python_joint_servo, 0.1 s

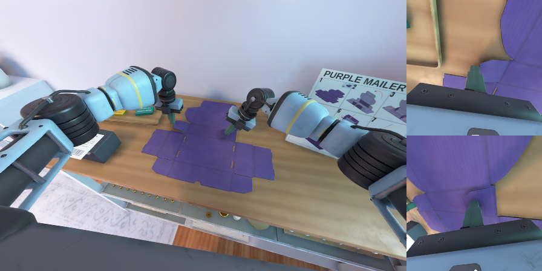R joints 107 17 -84 61 -84 68 -135, 641 -44 22, 4 42 -91, -9 -90 -42, 0. L joints 113 21 -90 51 86 -85 24, 669 222 31, 0 1 -100, -9 -100 -1, 0. Torso joints 372. Base. Head 8 48. Camera 204 11 472, 66 9 -74, 13 -99 0
right.servo_j([1.871, 0.296, -1.463, 1.060, -1.472, 1.186, -2.353])
right.gripper.move(0.000)
left.servo_j([1.980, 0.370, -1.568, 0.884, 1.509, -1.489, 0.424])
left.gripper.move(0.000)
torso.move(0.372)
base.move(0.000, 0.000, 0.000)
head.move(0.132, 0.839)

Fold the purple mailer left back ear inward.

right.servo_j([1.862, 0.297, -1.461, 1.061, -1.470, 1.176, -2.357])
left.servo_j([2.009, 0.347, -1.547, 0.897, 1.523, -1.526, 0.453])
